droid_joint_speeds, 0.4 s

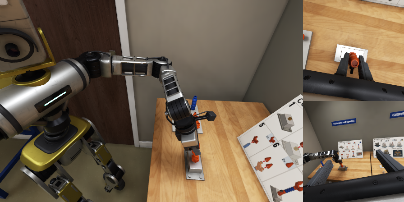R joints -38 71 117 132 -52 69 7, 237 -291 507, 82 56 -10, 57 -82 9, 110. L joints 81 37 -83 97 -121 88 79, 544 180 114, 39 14 -91, 35 -94 0, 23. Torso joints 433. Base. Camera 555 -197 624, -36 68 -64, 89 46 -1

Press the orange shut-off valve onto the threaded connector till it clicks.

[0.00, 0.00, 0.00, 0.00, 0.00, 0.00, 0.00, 0.00, -0.05, -0.03, -0.02, -0.09, -0.05, -0.08, -0.03, 1.00, 0.000, 0.000, 0.000, 0.000]
